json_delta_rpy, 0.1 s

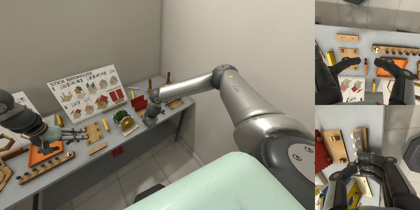R 551 -146 26, 33 6 -94, -93 -17 -33, 0, tips 0 -24 147, 23 -9 134, 0 -9 134, -23 -9 134. L 493 291 163, 0 0 -100, -18 98 0, 28, tips 0 24 129, 23 -103 129, 0 -22 130, -23 -101 131. Base. Camera 128 -30 682, 62 -27 -74, -39 -92 0

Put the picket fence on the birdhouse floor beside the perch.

{"right": {"position": {"x": -1.6, "y": 1.6, "z": 9.0}, "rotation": {"roll": 0.0, "pitch": 0.0, "yaw": 0.5}}}
